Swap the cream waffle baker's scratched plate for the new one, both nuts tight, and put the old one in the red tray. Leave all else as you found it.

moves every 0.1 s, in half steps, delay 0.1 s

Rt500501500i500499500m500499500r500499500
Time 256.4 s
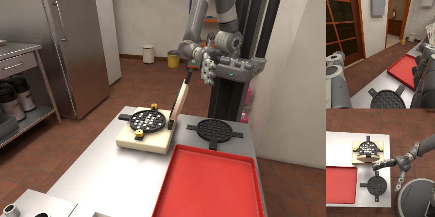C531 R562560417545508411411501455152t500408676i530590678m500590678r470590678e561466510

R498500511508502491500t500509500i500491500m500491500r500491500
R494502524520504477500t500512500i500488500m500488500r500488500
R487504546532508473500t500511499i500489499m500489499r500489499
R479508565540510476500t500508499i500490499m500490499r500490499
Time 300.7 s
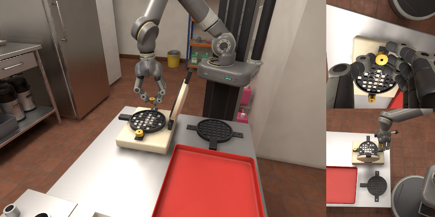C531 R483599438505600498594495465023t500478675i530519677m500524678r470519677e516484519

R458508531502602501500e514488501
R459508529502602501500e512490497
R459510526500602500500
R456508524500602500500
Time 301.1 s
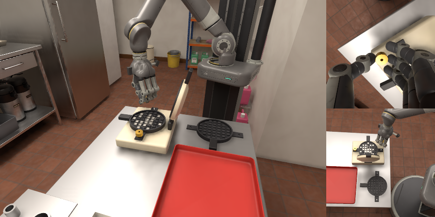C531 R475601444503600496549495413023t500478675i530519677m500524678r470519677e519482519

R454508520502602501500
R455512515502602501500
R459518513499602502500e497502478
R465526513500600503500e493506477
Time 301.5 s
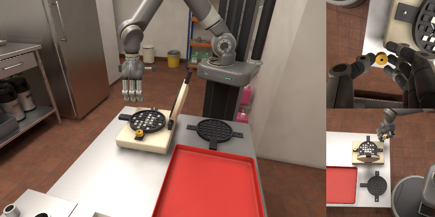C531 R464604448499600496463496407023t500478675i530519677m500524678r470519677e519481514

R473536509502594501500
R482542504500578503500
R492546501500558503500
R499544502499530502500
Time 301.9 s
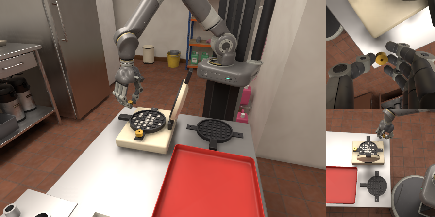C531 R459612449496600498419496441023t500478675i530519677m500524678r470519677e516484507

R500536500499508502500
R502522501
R502512501t500504499i500499500m500494498r500499500
Rt500501500i500499500m500498500r500499500
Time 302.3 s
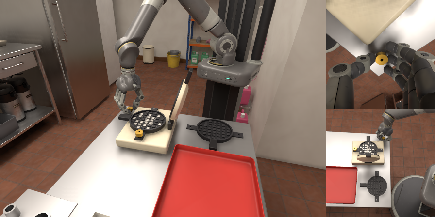C531 R459619450496600498414495449023t500478675i530519677m500524678r470519677e514486506

R500502500500500500500t500499500i500501500m500501500r500501500
Rt500498500i500503500m500503500r500503500
Rt500496500i500505500m500504500r500505500
Rt500495500i500506500m500505500r500506500
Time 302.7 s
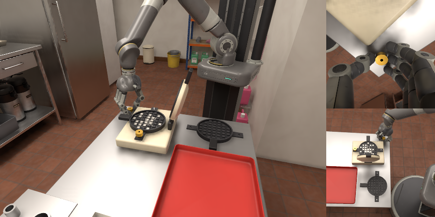C531 R459619450496600498414495449026t500476675i530520677m500526679r470520677e514486506

Rt500491500i500508501r500508501
Rt500490500i500507501r500507501
Rt500491501i500505501r500505501
Rt500493500
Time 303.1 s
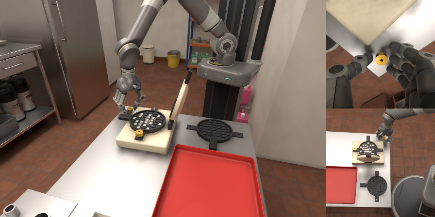C531 R459619450496600498414495449039t500468675i530528678m500530679r470528678e514486505

R500500500i500502500r500502500
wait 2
Rt500500501
Rt500501501
R500498500t500502501
R500492500
